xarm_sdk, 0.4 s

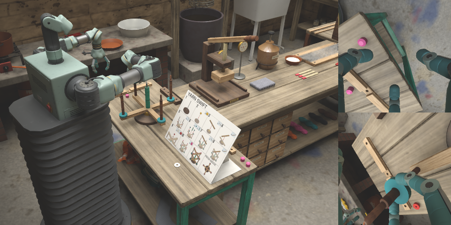R 575 172 948, 44 33 -84, -86 -12 -50, 84, tips 0 -88 145, 7 6 146, -47 26 148. L 530 550 894, 0 0 -100, 14 99 0, 72, tips 0 44 147, 38 -22 147, -38 -22 147. Base. Camera -501 -1344 1959, 54 62 -56, 75 -66 -1
right.set_servo_cartesian([574.6, 171.7, 947.8, -149.4, 13.2, -74.1])
right.set_gripper_position(503)
right.move_thumb(0.0, -87.5, 145.2)
right.move_index(7.4, 5.6, 146.5)
right.move_middle(-46.5, 25.9, 148.3)
left.set_servo_cartesian([530.0, 550.5, 894.3, 179.8, -0.2, 171.8])
left.set_gripper_position(430)
left.move_thumb(0.0, 44.2, 146.9)
left.move_index(38.2, -21.9, 146.6)
left.move_middle(-37.7, -22.0, 146.6)
base.move(0.0, 0.0, 0.0)

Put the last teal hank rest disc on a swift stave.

right.set_servo_cartesian([574.6, 172.3, 869.8, -149.3, 13.2, -74.1])
right.set_gripper_position(411)
right.move_thumb(0.0, -86.7, 145.1)
right.move_index(-2.0, 7.9, 143.0)
right.move_middle(-37.4, 21.8, 147.5)
left.set_servo_cartesian([530.1, 550.4, 894.2, 179.9, -0.2, 171.8])
left.set_gripper_position(435)
left.move_thumb(0.0, 44.6, 146.9)
left.move_index(38.8, -21.9, 146.8)
left.move_middle(-38.0, -22.3, 146.6)
base.move(-0.1, 0.2, 0.0)
